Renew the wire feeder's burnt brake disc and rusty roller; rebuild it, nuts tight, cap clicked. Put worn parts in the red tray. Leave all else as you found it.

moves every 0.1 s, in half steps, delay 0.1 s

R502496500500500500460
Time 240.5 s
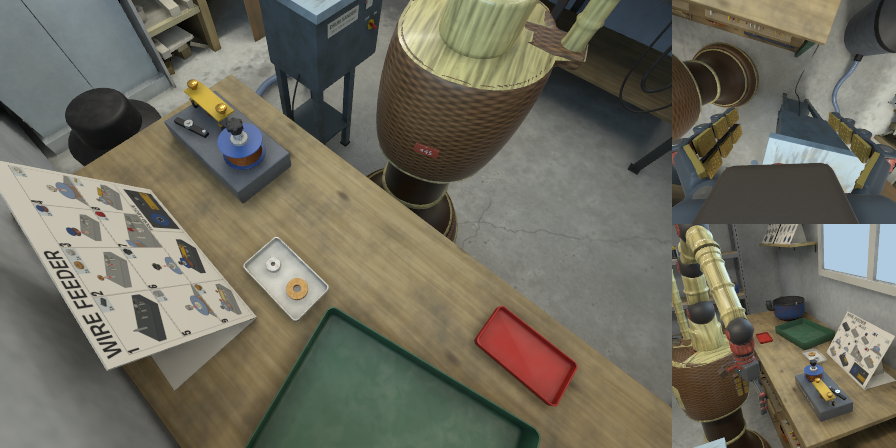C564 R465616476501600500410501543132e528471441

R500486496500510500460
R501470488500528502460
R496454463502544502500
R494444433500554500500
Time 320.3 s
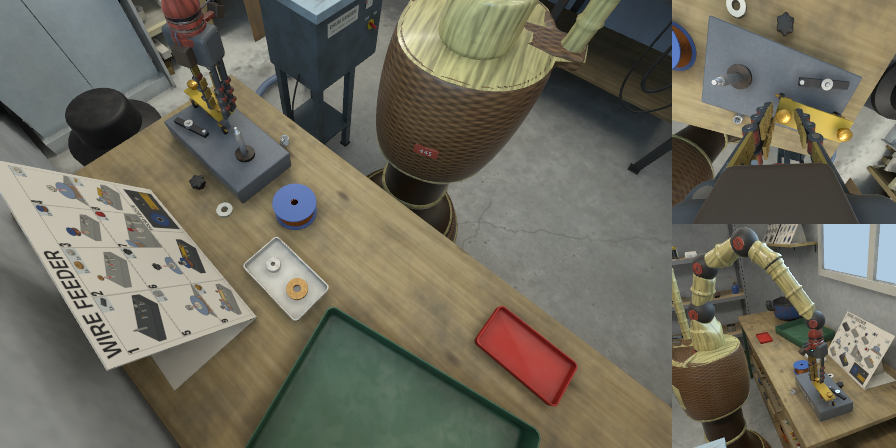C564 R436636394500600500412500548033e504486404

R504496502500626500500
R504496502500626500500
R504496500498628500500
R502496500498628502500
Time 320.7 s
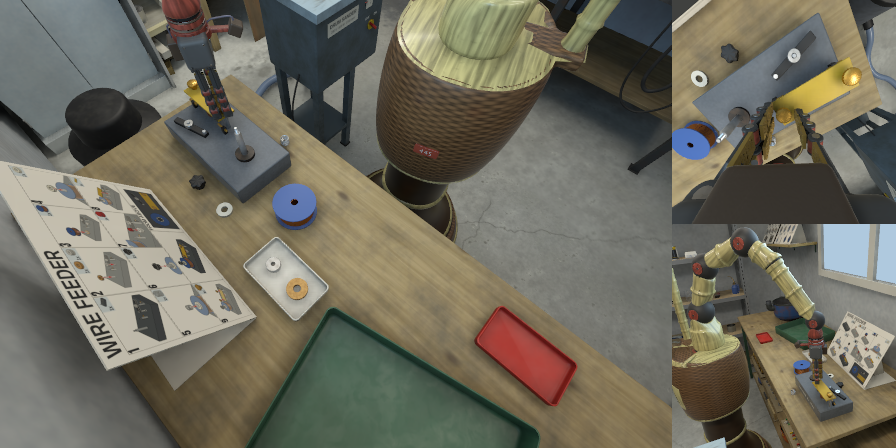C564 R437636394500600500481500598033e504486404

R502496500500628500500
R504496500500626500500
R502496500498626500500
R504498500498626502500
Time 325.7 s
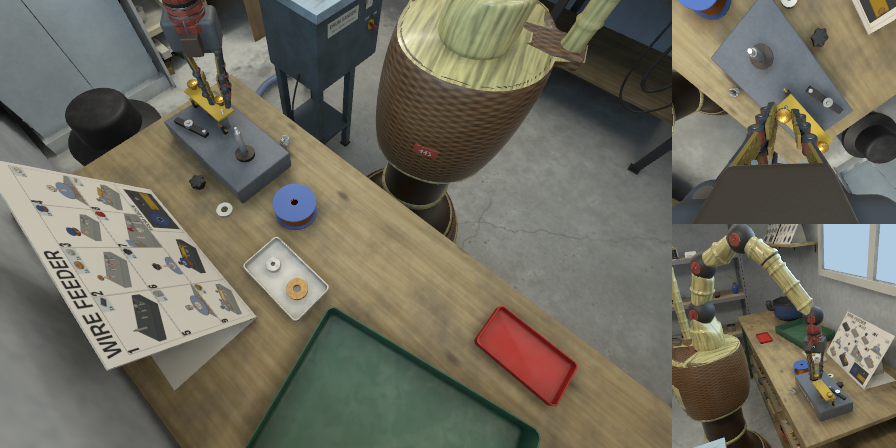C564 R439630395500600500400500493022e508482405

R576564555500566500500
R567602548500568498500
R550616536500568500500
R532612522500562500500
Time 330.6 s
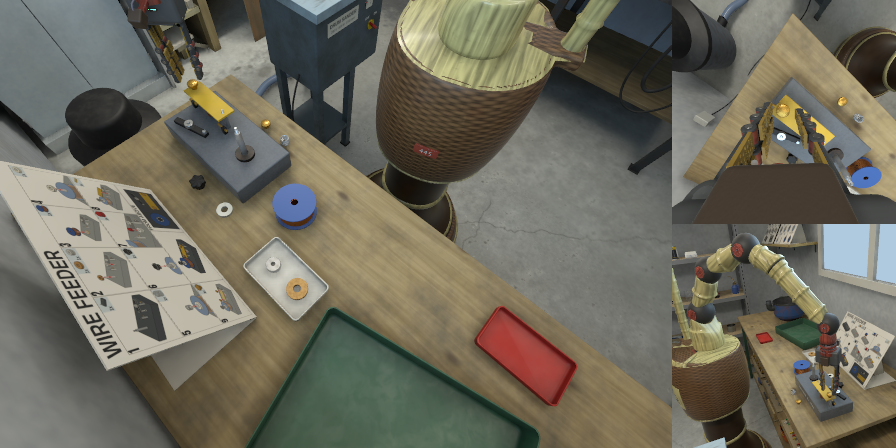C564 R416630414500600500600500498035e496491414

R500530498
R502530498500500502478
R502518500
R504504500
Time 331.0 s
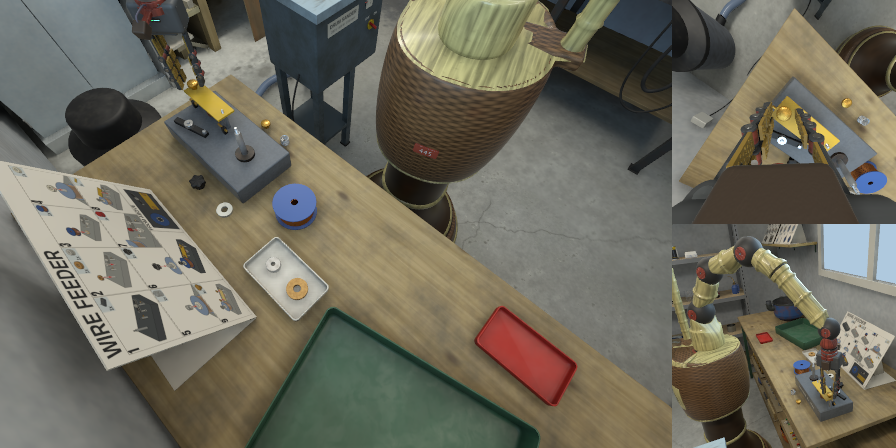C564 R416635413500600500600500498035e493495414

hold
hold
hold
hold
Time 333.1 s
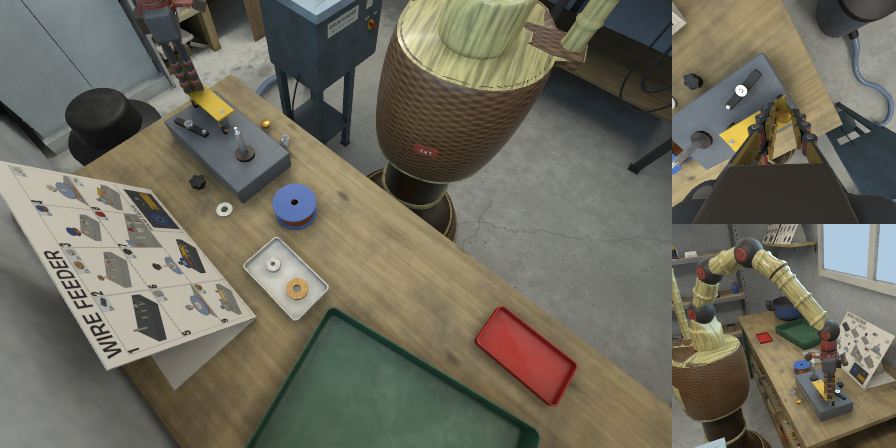C564 R416636414500600500460501592022e493495414

R502496498502378500500
R502496498502378500500
R502496498502378500500
R502496498500378500500
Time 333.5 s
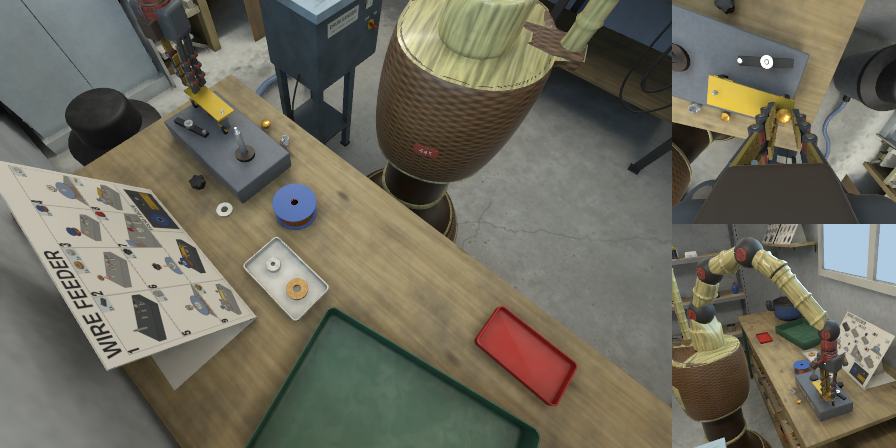C564 R416636414500600500405500531022e493495414

R502496498500378500500
R502496498500378500500
R502496498500378500500
R504496498500384500511
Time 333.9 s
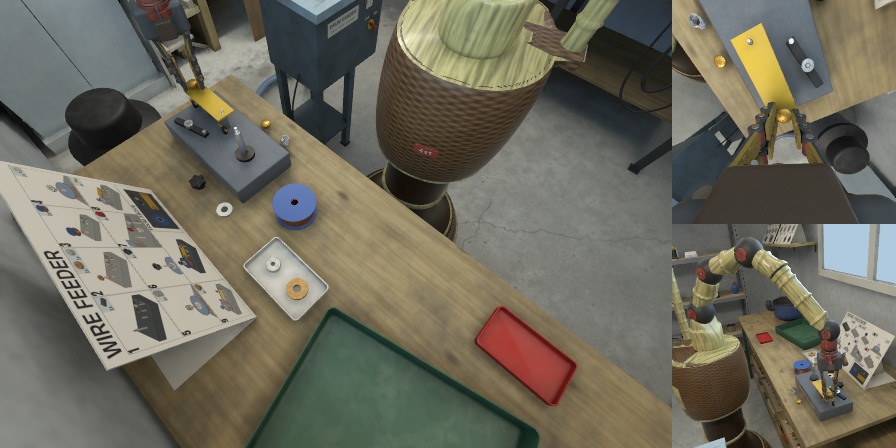C564 R416636413500600500414500449022e493495414

R504496498500420500500
R504496498500462500500
R504496498500488500500
hold
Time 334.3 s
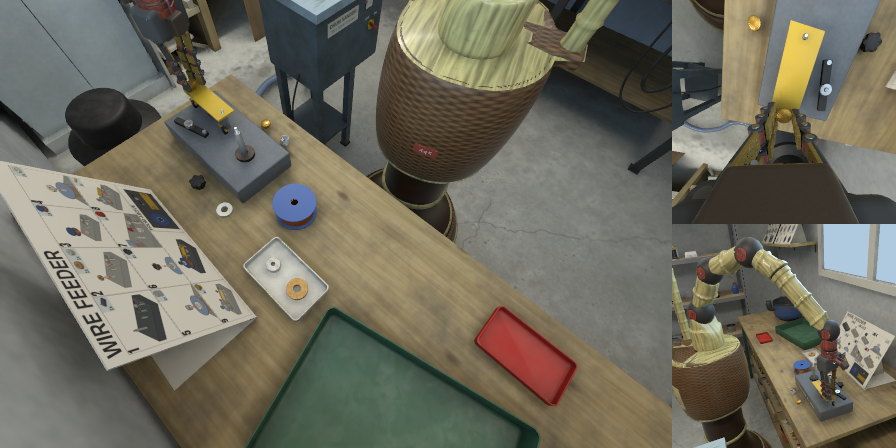C564 R416636413500600500456500410022e493495414

hold
hold
hold
hold
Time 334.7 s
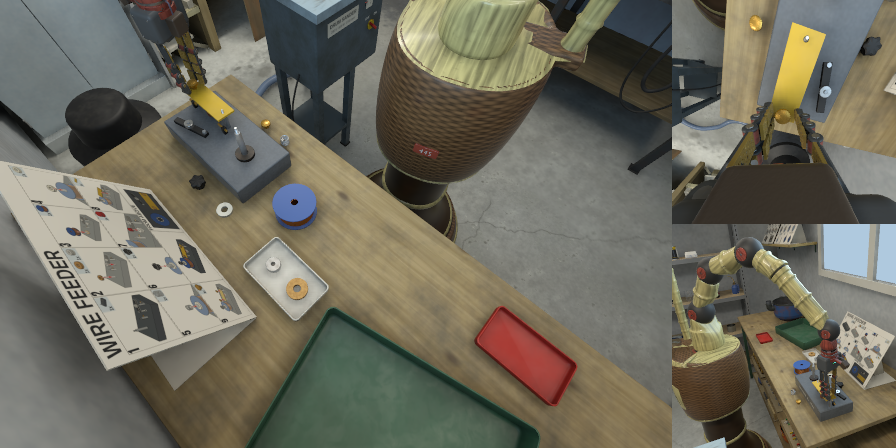C564 R416636413500600500457500410033e493495414

hold
R502496500500550500500
R502496500500600502500
R502496502500626502500
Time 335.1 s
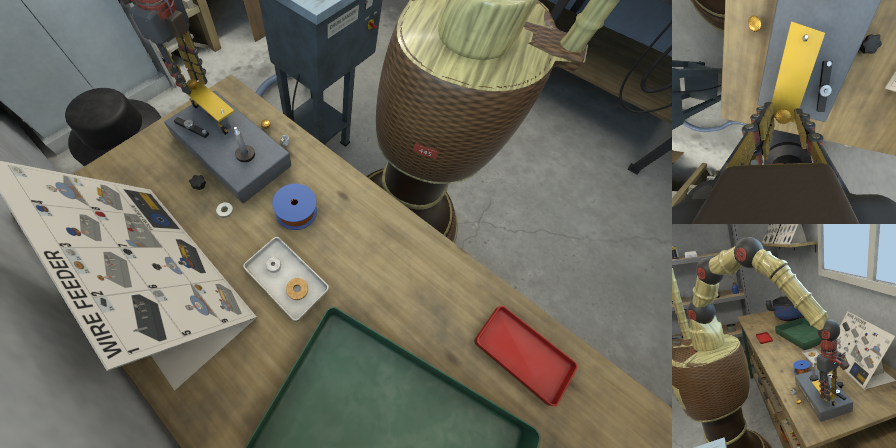C564 R416636413500600500448500415033e493495414

R504496502498626500500
R502496502498628500500
R502496502498628500500
R502496500500628500500
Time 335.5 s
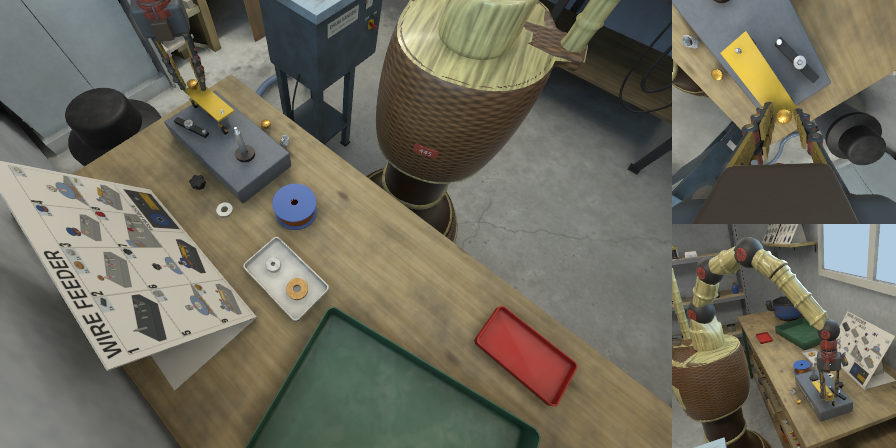C564 R416636413500600500401500486033e493495414

R504496500500626500500
R504496500500626500500
R504498502498628502500
R502496502498628502500
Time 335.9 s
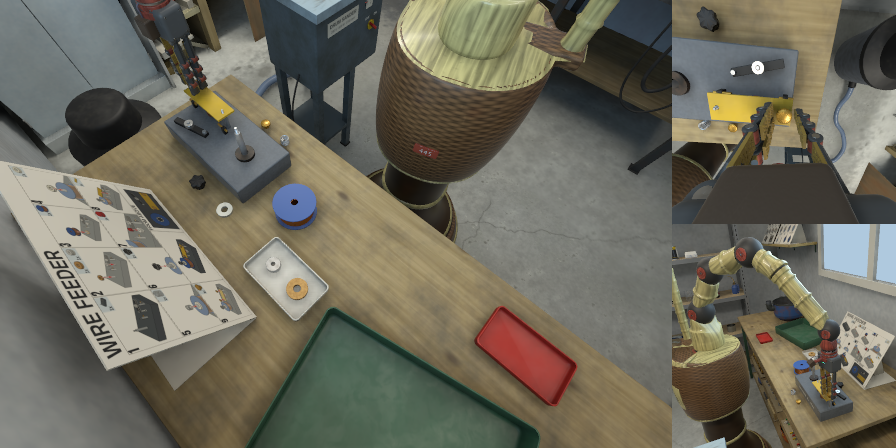C564 R416636413500600500426500568033e493495414

R502496502498628500500
R502494500500626500500
R504496500500626500500
R504496498498628500500
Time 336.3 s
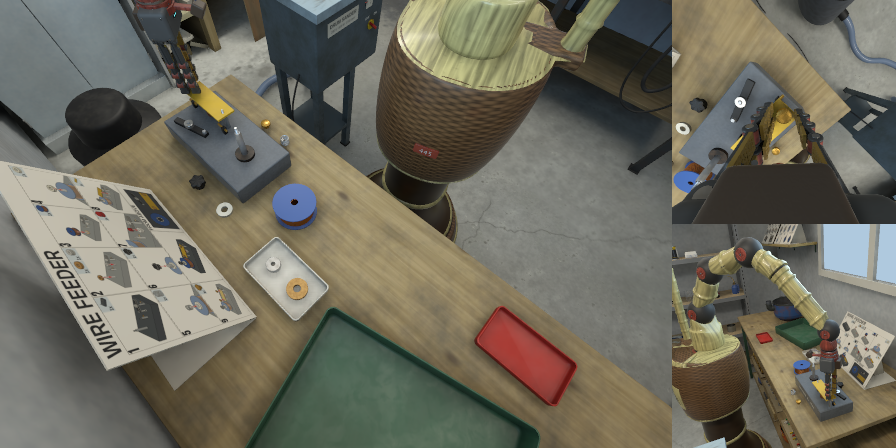C564 R416636414500600500506500600033e493495414

R504496500498628500500
R502496502498628500500
R502498502500626502500
R502498500500626502500
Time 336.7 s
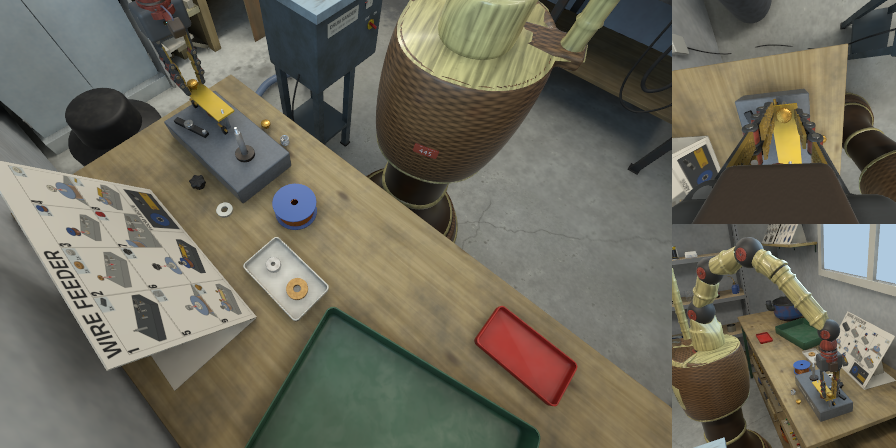C564 R416636413500600500581500558033e493495414

R504496498498626500500
R502494500498628500500
R502496500498628500500
R504498500500628500500
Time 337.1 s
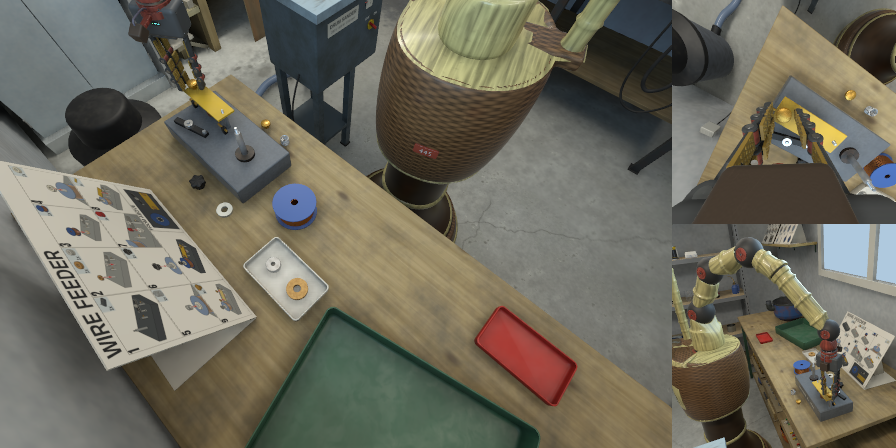C564 R416636413500600500596500474033e493495414

R504496500500620502480
R502496500500582502500
R502496500500540500500
R502496500500512500500
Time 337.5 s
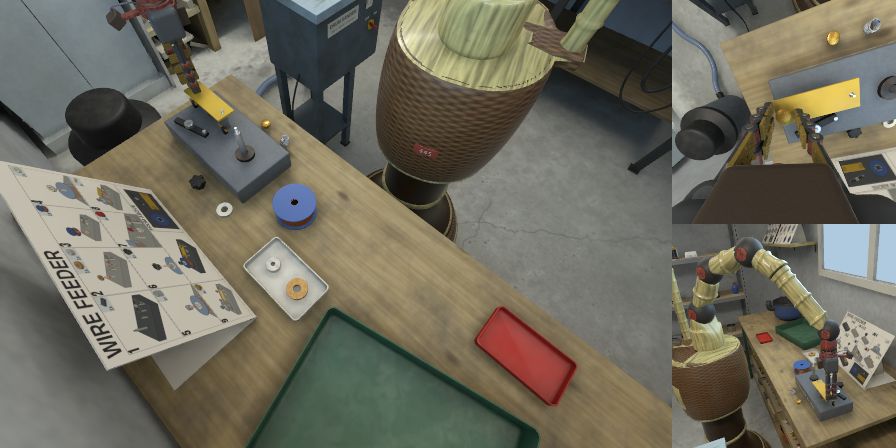C564 R416636413500600500550500413033e493495414

hold
hold
R504496500
hold
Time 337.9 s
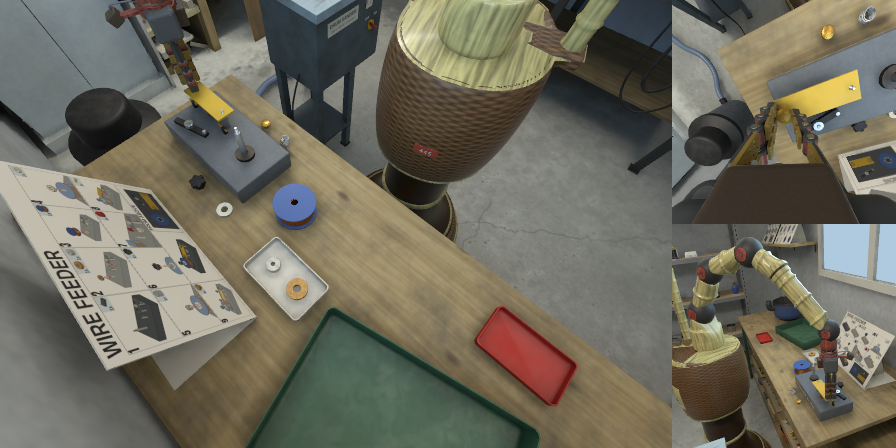C564 R416636413500600500545500411023e493495414

hold
hold
R504496500500450500500
R504496500500402500500
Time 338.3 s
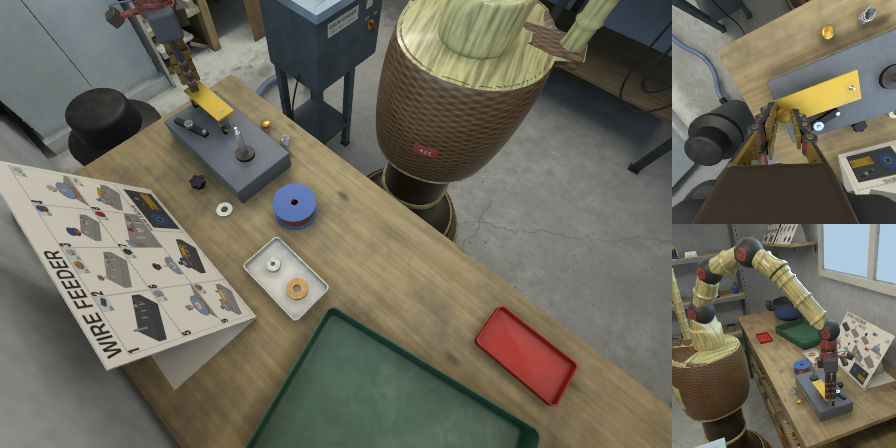C564 R416636413500600500545500411022e493495414

R504496500500374500500
R504496500502374500500
R504496500502372500500
R504496500502372500500
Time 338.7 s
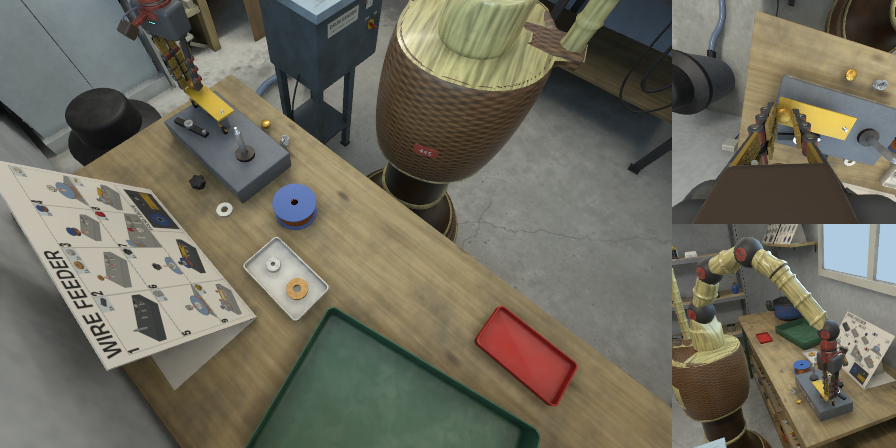C564 R416636413500600500590500457022e493495414

R502496502502372500500
R502496502502372500500
R502496502502372500500
R502496502502374500500
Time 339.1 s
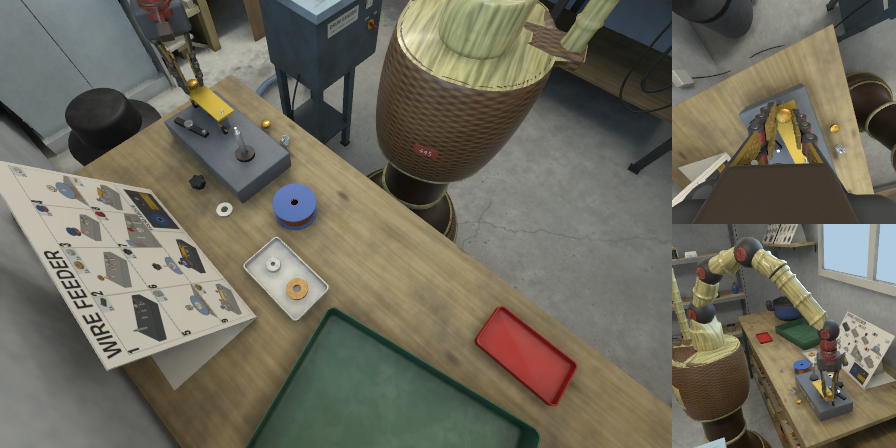C564 R416636413500600500585500552022e493495414

R502496500502374500500
R500496500502372500500
R500496500502372500500
R500496500502372500500
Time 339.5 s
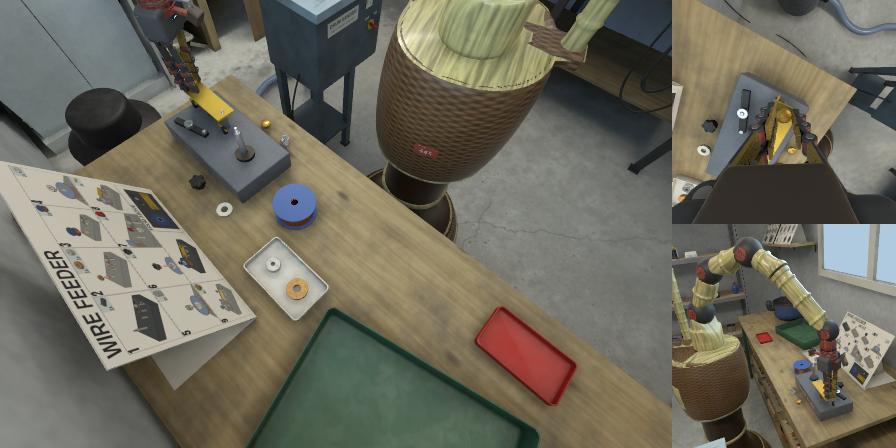C564 R416636413500600499513501599022e493495414

R500496500502372500500
R500496500504372500500
R500496498504372502500
R502496498502372502500
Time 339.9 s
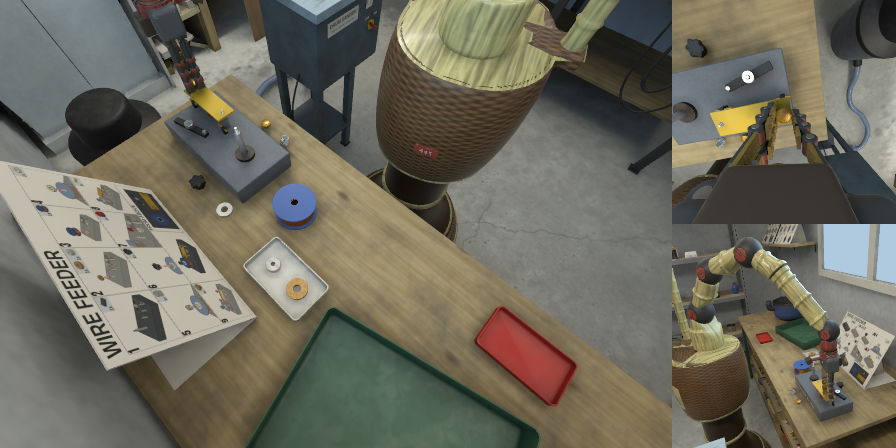C564 R416636414501600499432501573022e493495414

R502496498500374502500
R502496498502374502500
R502496498502372502500
R502496498502372500500
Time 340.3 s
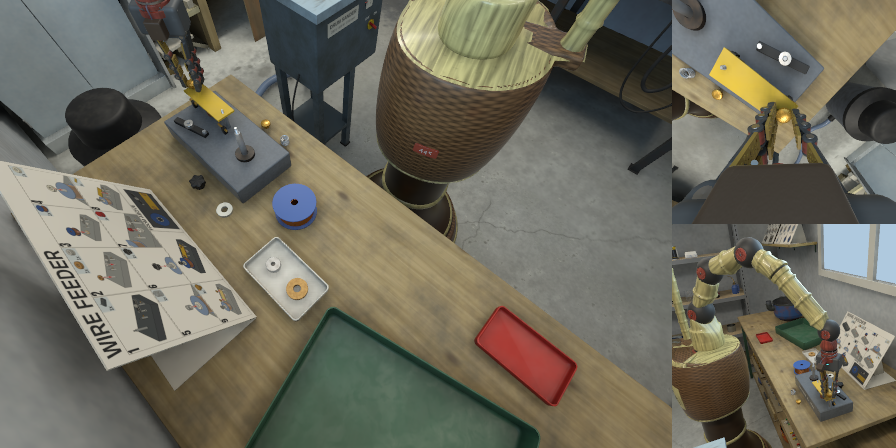C564 R416636414500600500400500494022e493495414

R502496498500372500500
R504496498500380500511
R504496498500418500500
R504496498500460500500
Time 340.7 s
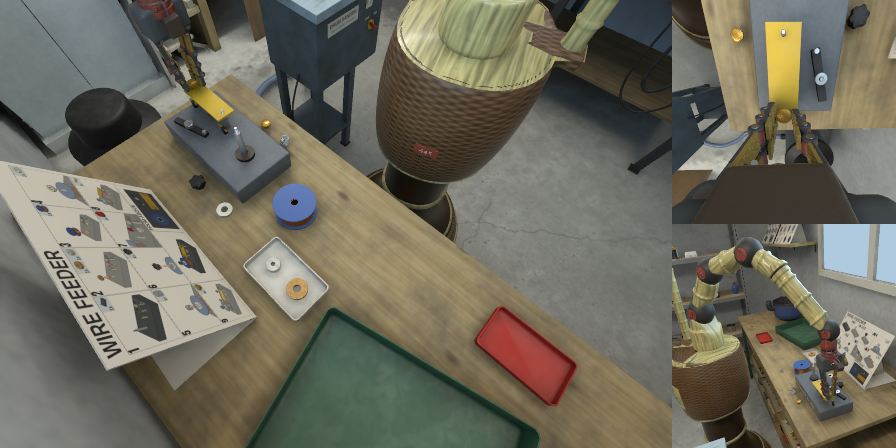C564 R416636413500600500441500419022e493495414

R504496498500488500500
hold
R502496502500500500500
hold
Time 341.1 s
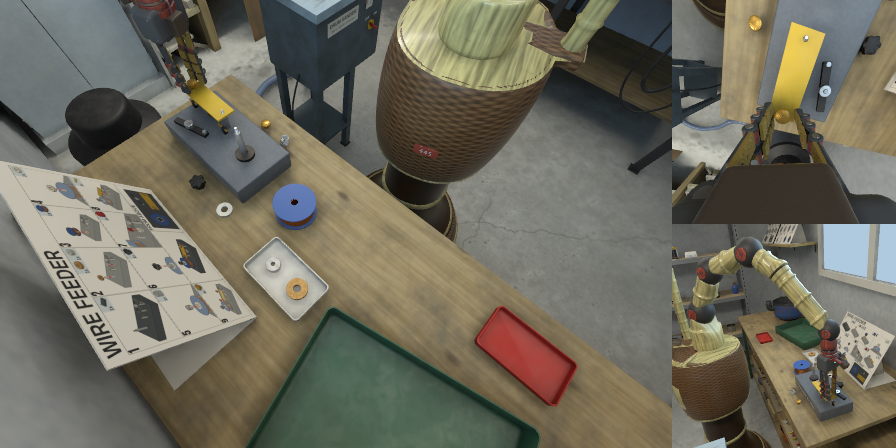C564 R416636413500600500457500410034e493495414

hold
hold
hold
R504496500500548500500
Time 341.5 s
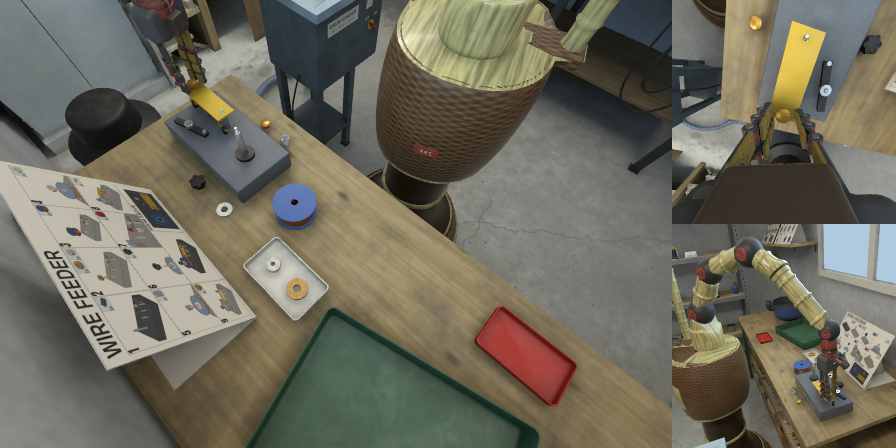C564 R416636413500600500457500410034e493495414

R504496500500598500500
R504496500498626502500
R502496500498628502500
R502496502498628500500
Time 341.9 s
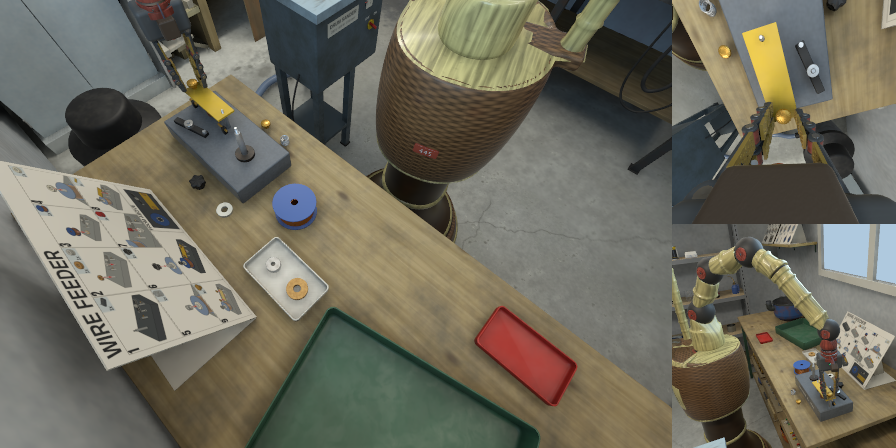C564 R416636413500600500411500454034e493495414

R502496502500626500500
R502496502500626500500
R504496500500628500500
R504496500498628500500
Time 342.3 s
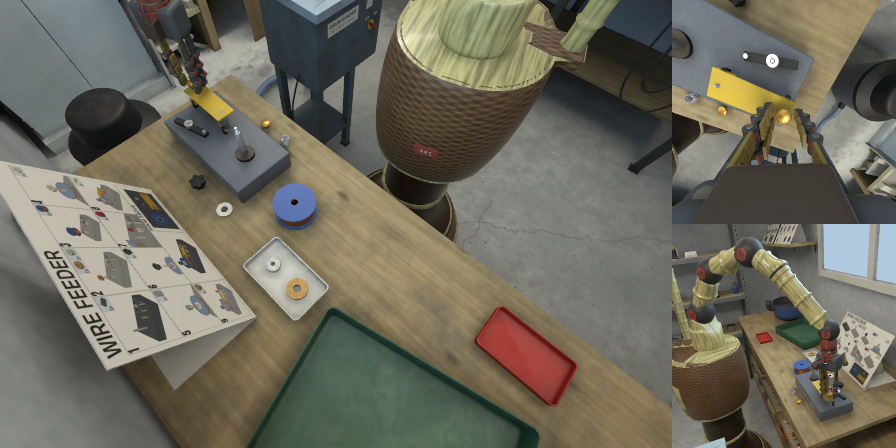C564 R416636413500600500408500540034e493495414

R504498502498628500500
R502496502498626502500
R502496502500626500500
R504496500500628500500
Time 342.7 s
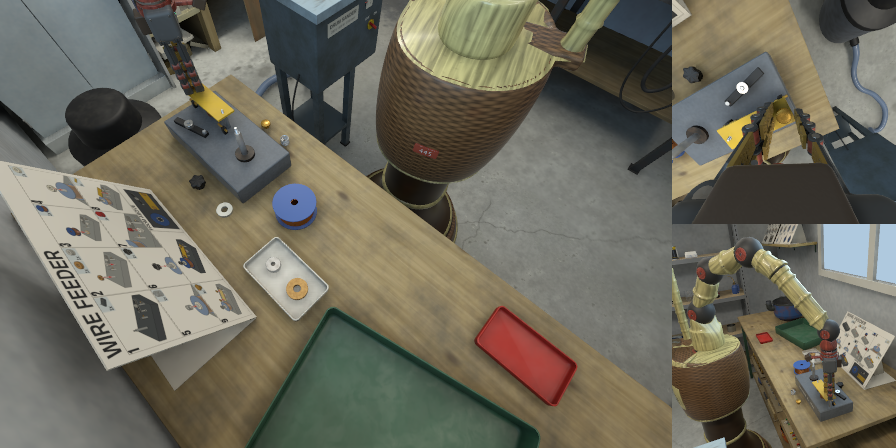C564 R416636413500600500473500596034e493495414

R504496500498628500500
R504496500498628502500
R502496500498626502500
R502496500500626500500
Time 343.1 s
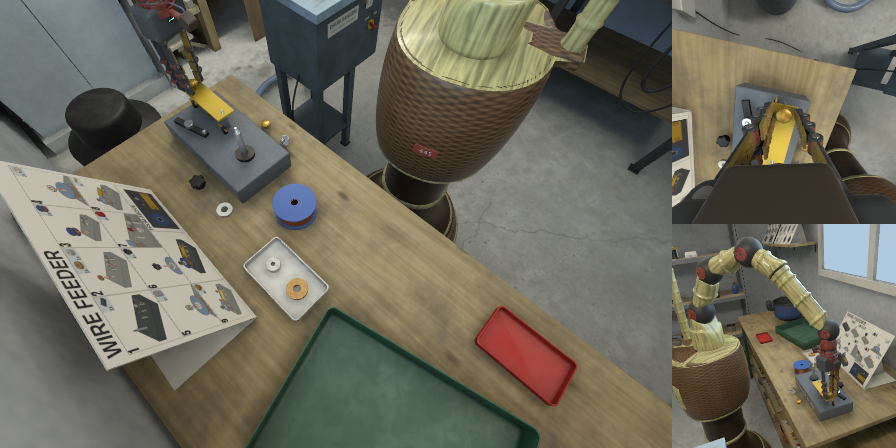C564 R416636413500600500558500581034e493495414

R502496500498628500500
R502496500498628500500
R504496500498628500500
R504496500500626500500
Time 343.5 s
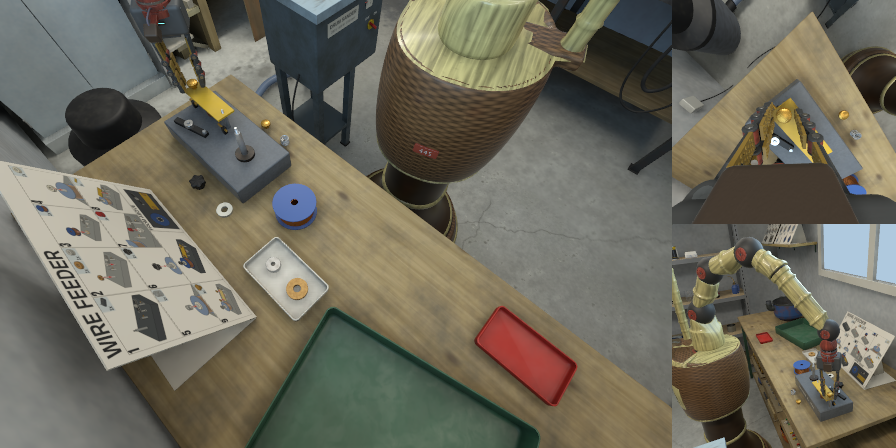C564 R416636413500600500600500506034e493495414

R504496500500626500500
R502496500500628502500
R502496500500620502480
R502496500500582500500
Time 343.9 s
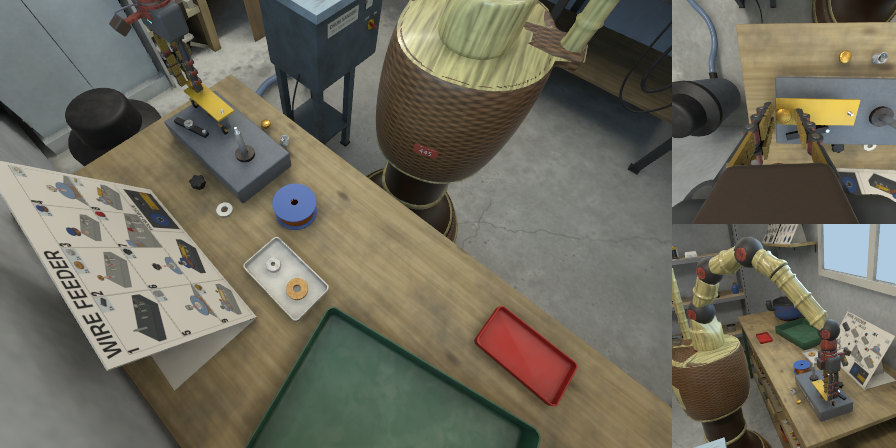C564 R416636413500600500568500427034e493495414

R502496500498540500500
hold
hold
hold
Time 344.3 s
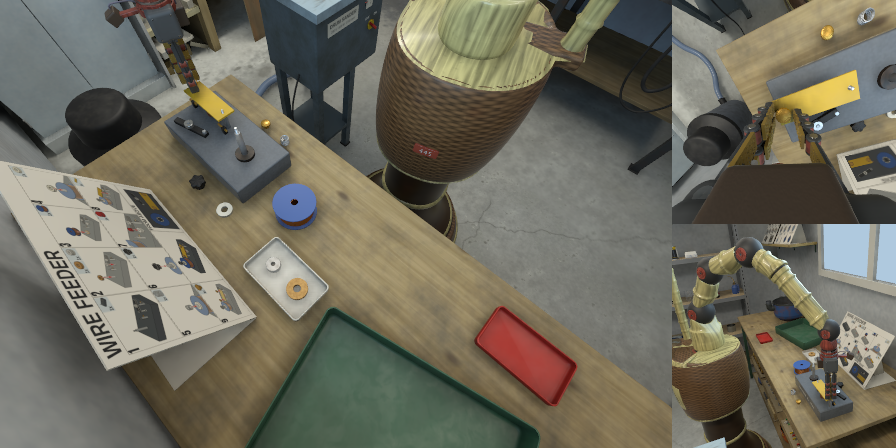C564 R416636413500600500546500411026e493495414

R504496500
hold
hold
hold
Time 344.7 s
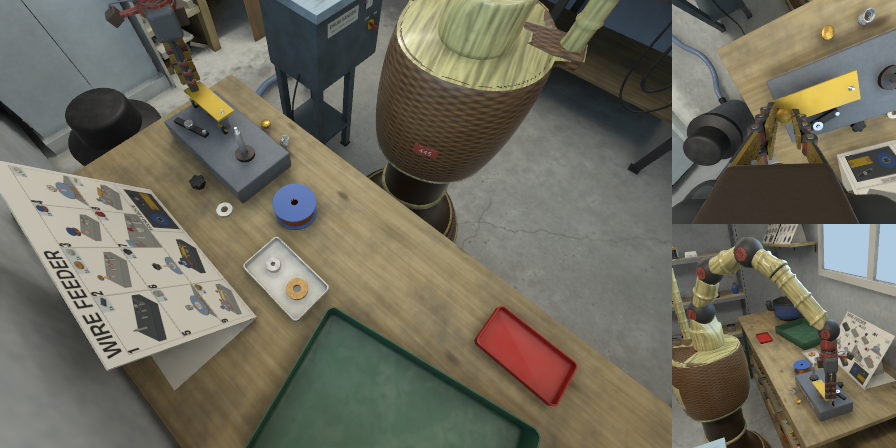C564 R416636413500600500546500411023e493495414

R504496500502452500500
R504496500502402500500
R504496500502376500500
R504496500502374500500
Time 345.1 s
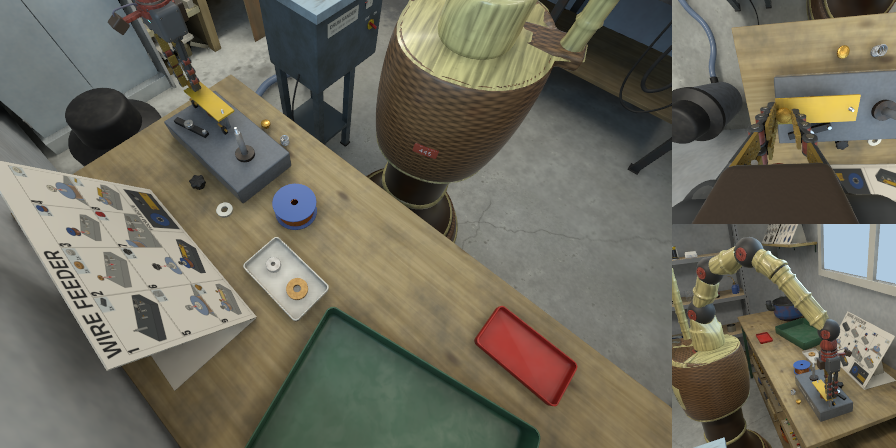C564 R416636413500600500578500438022e493495414

R504496500502372500500
R504496500502372500500
R504496502500372500500
R502496502500372500500
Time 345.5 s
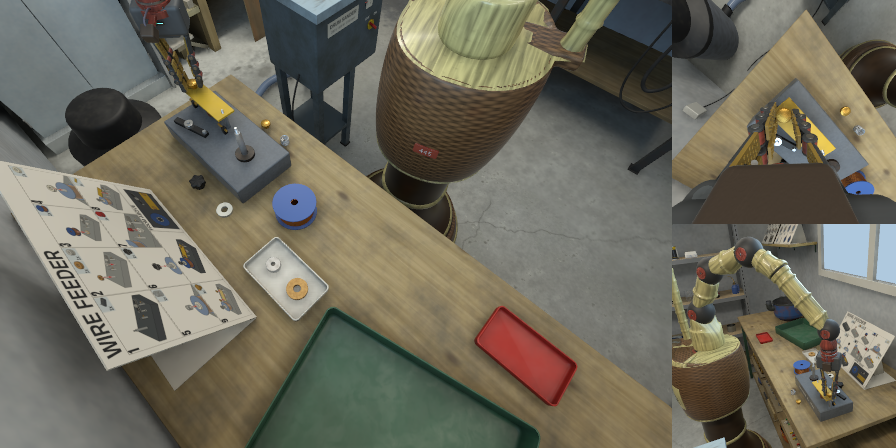C564 R416636413500600500598500521022e493495414

R502496502502372500500
R502496500502374500500
R502496500502374500500
R502496500502372500500
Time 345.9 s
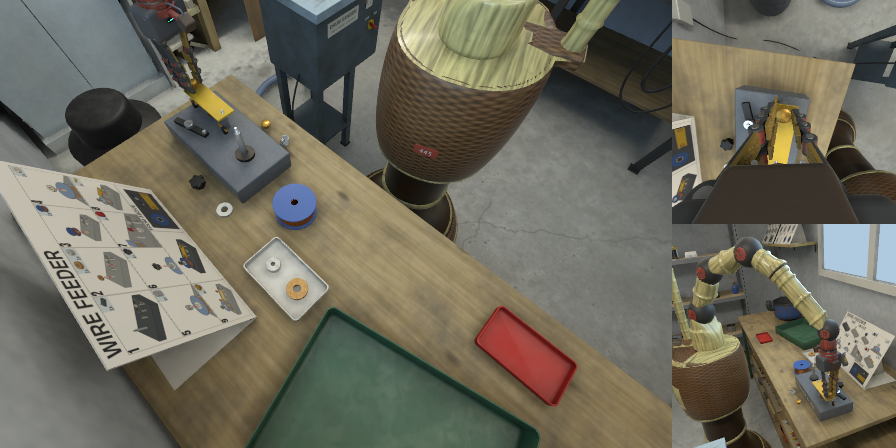C564 R416636413500600500545500589022e493495414

R502496500502372500500
R502496500502372500500
R502496500502372500500
R502496498502372500500
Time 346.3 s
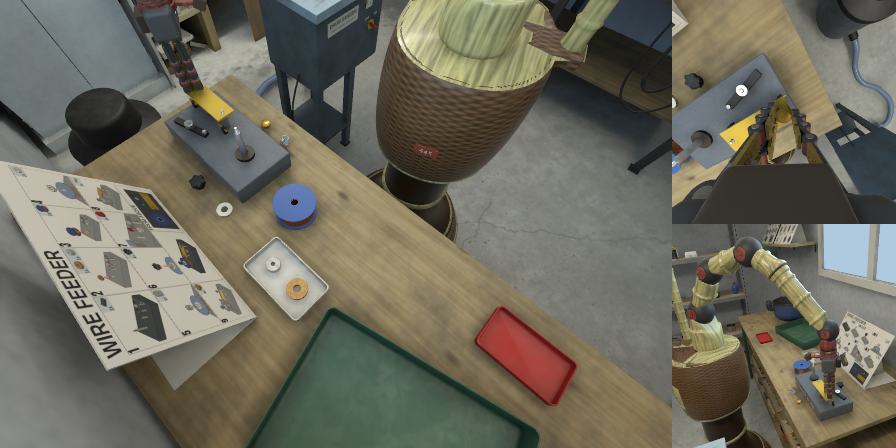C564 R416636414500600499459501591022e493495414

R502496498502372500500
R502496498504372500500
R502496498502372502500
R502496498502374502500
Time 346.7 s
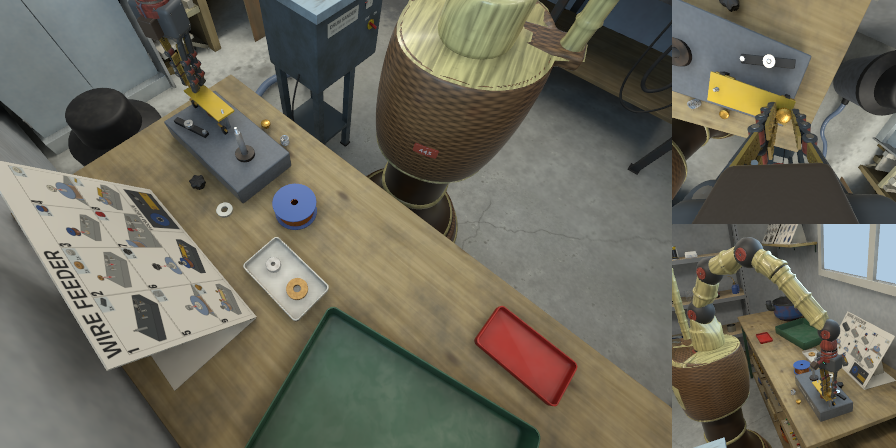C564 R416636414500600500403500526022e493495414

R502496498500374502500
R504496498500372500500
R504496498502372500500
R504496498502380500511
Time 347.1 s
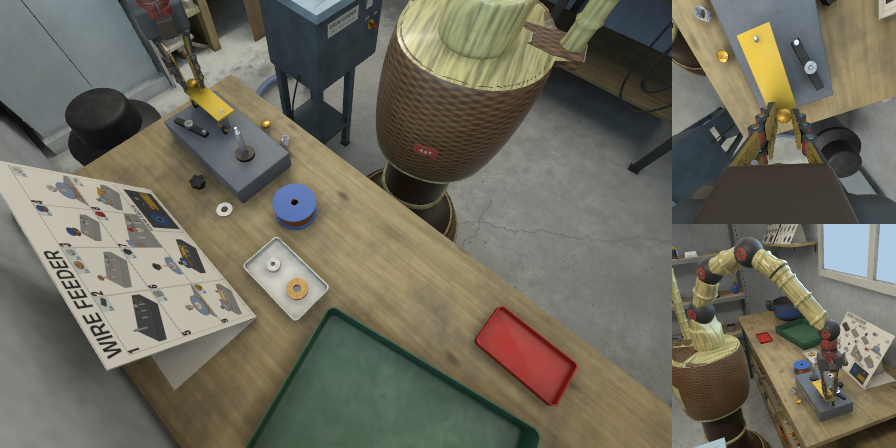C564 R416636413500600500419500442022e493495414

R504496498500418500500
R504496498500460500500
R504496498500488500500
hold
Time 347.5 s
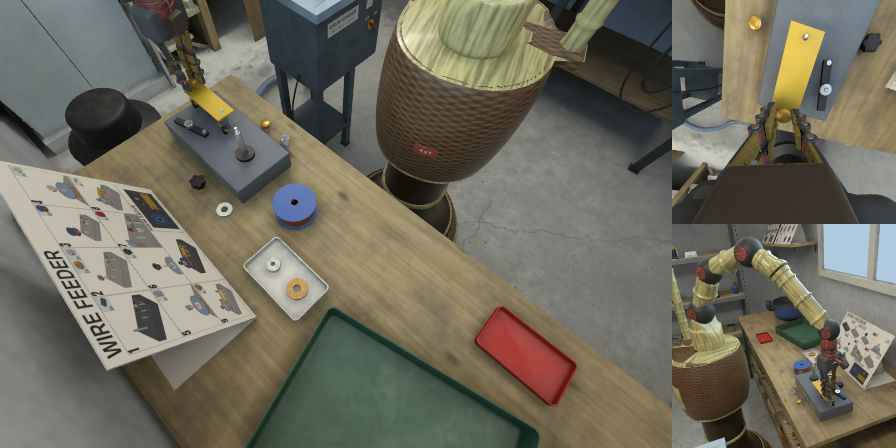C564 R416636413500600500456500410023e493495414

hold
hold
hold
hold
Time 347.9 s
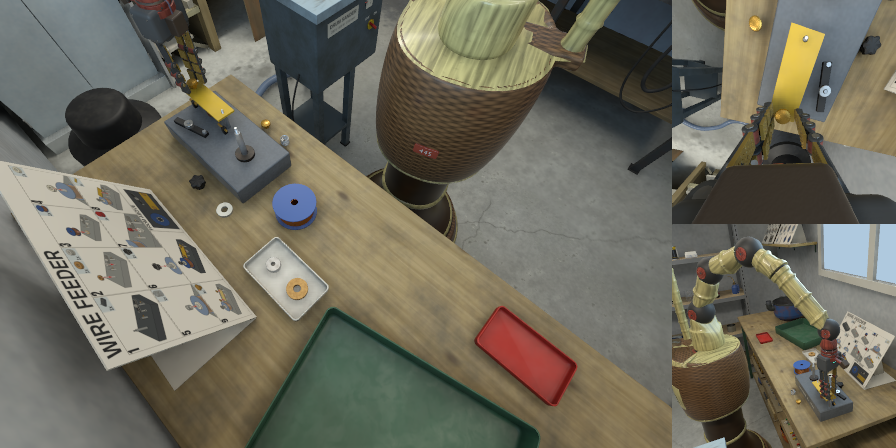C564 R416636413500600500457500410034e493495414

hold
R504496502500548500500
R502496502498598500500
R502496502498626502500
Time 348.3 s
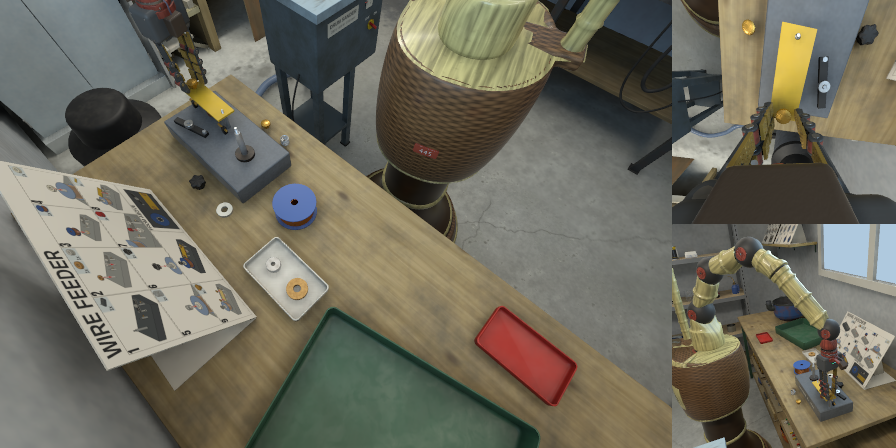C564 R416636413500600500439500421033e493495414

R502496500498626502500
R504496500500626500500
R502496500500628500500
R502496502500628500500
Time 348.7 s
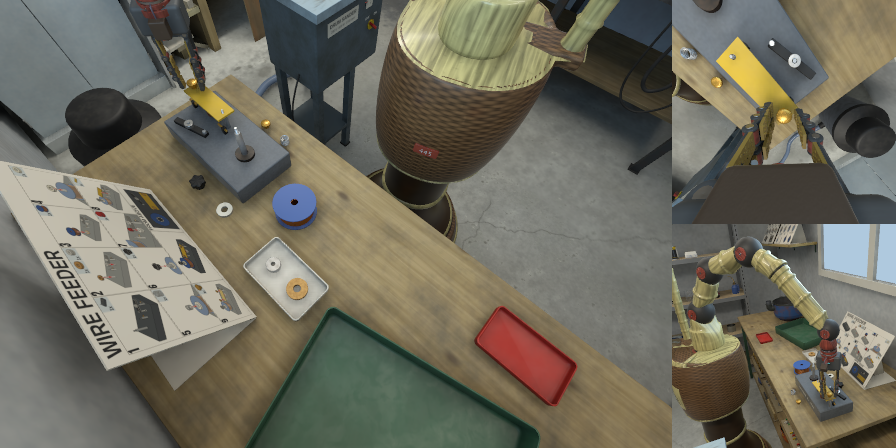C564 R416636413500600500401500486034e493495414

R504498502498628500500
R504496502498626500500
R504496500498626500500
R502496500500628500500
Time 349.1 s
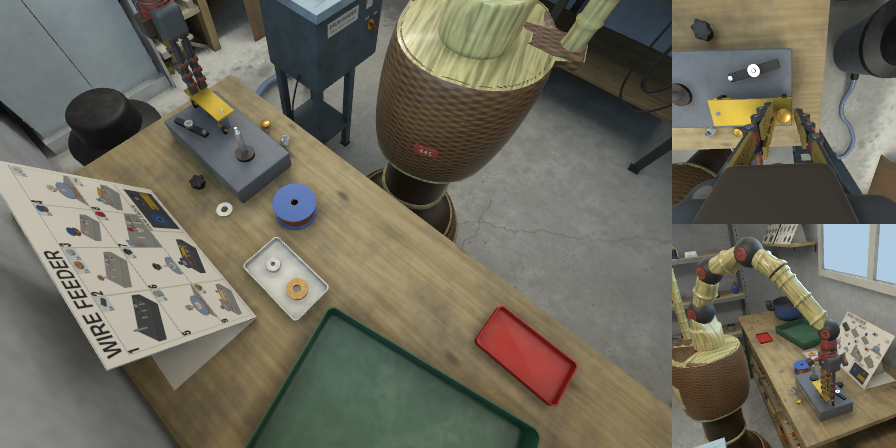C564 R416636414500600500434500575033e493495414

R502496500500628500500
R502496500500628502500
R504496500498626502500
R504496500498626500500
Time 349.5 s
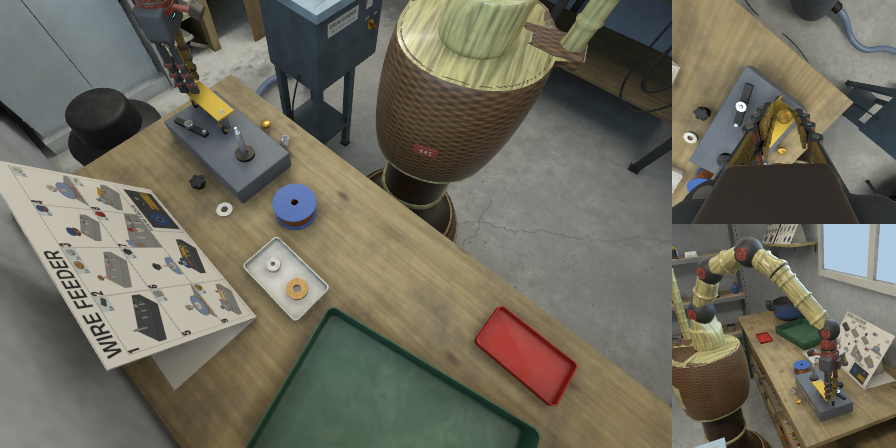C564 R416636413500600500518500598033e493495414

R504496502498628500500
R502496500500628500500
R504498500500628500500
R502496500498626502500
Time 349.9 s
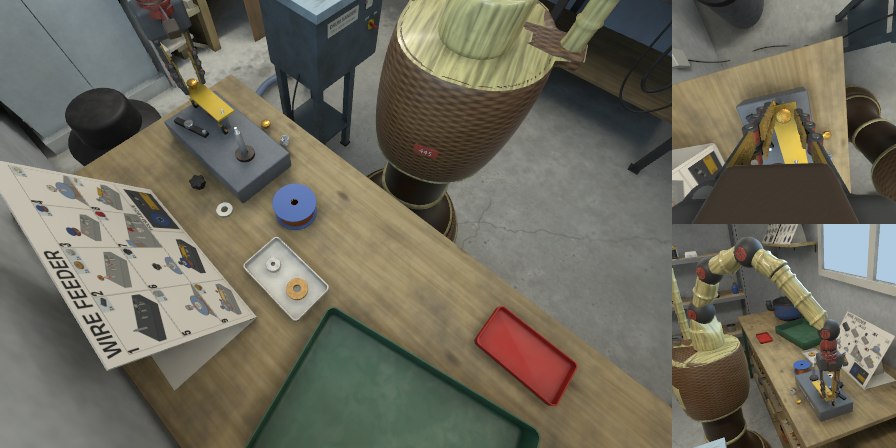C564 R416636413500600500587500549034e493495414

R504496500498626502500
R504496500498628500500
R502496500500628500500
R500496500500628500500
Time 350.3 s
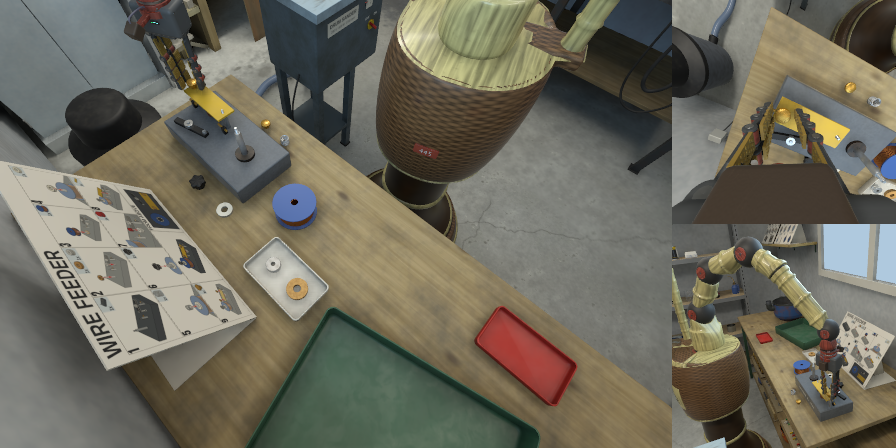C564 R416636413500600500593500463034e493495414

R502496500500620502480
R504496500500582502500
R504496500500540500500
hold
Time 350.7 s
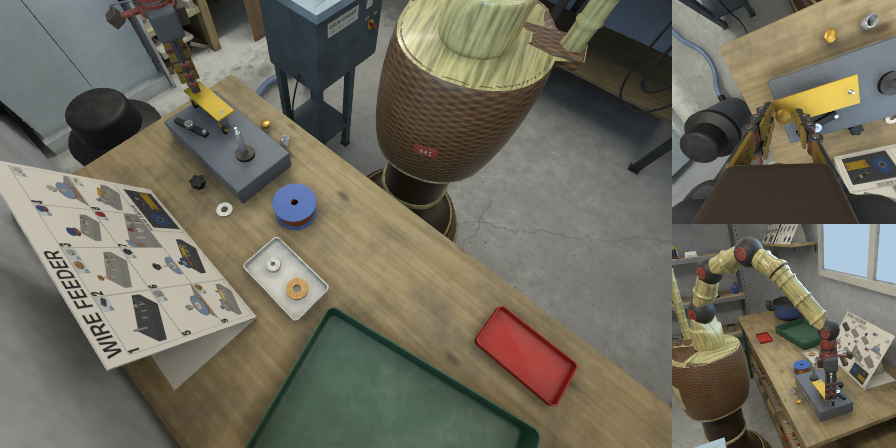C564 R416636413500600500548500412033e493495414

hold
hold
hold
hold
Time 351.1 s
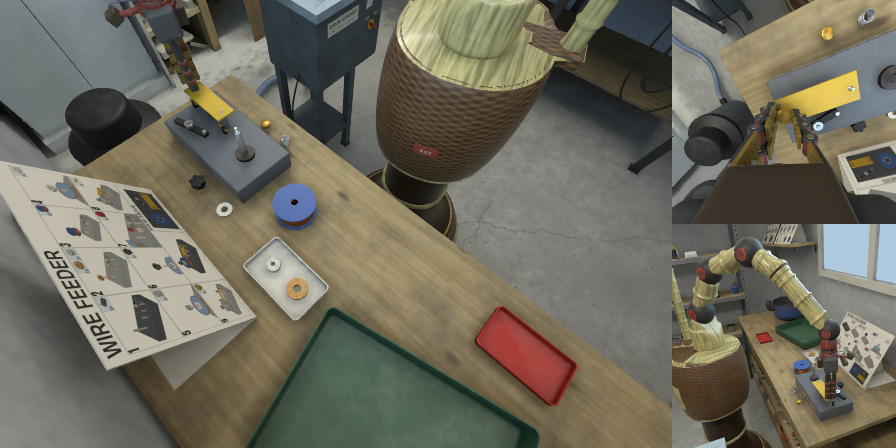C564 R416636413500600500545500411023e493495414

hold
R504496500500454500500
R504496500500406500500
R504496500500380500500
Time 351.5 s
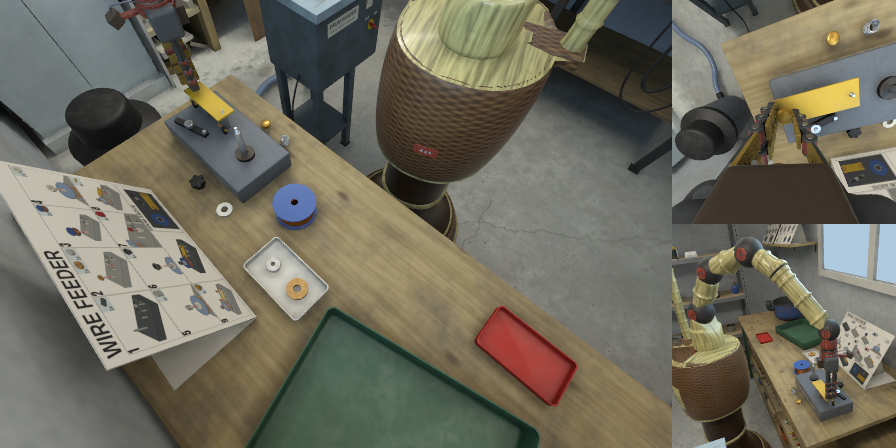C564 R416636413500600500562500422022e493495414

R504496500500378500500
R504496500500378500500
R504496500500378500500
R504496500502378500500
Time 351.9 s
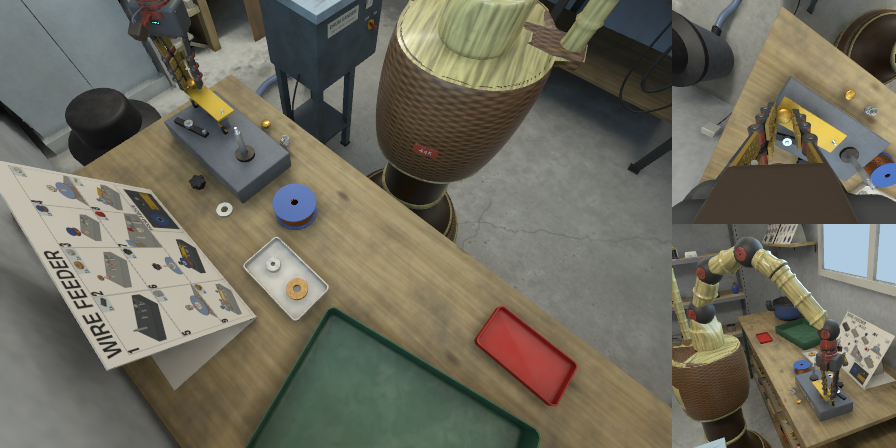C564 R416636413500600500600500495022e493495414

R504496500502378500500
R502496500502378500500
R502496500500378500500
R502496500500378500500
